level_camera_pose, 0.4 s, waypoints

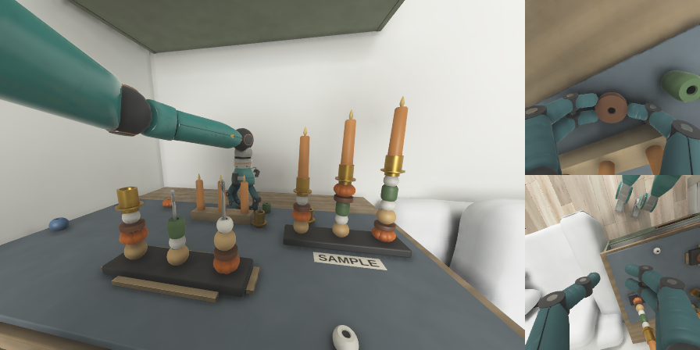R 254 -47 56, 1 100 0, -91 1 42, 34, tips 0 -26 146, 12 25 147, -12 25 147. L -64 231 566, 0 100 0, 78 0 -63, 34, tips 0 26 129, 12 -26 130, -12 -25 130. Base. Head 46 11. Camera 247, 0 19 98, 100 0 0
R563488264501600500409501542034t500500500i500500500m500500500 L484558392500600500578500437034t500500500i500500500m500500500 B500500500 E500500

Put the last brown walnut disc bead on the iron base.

Rt500501500 L483529387500600500578500438031t500498499i500502500m500501500
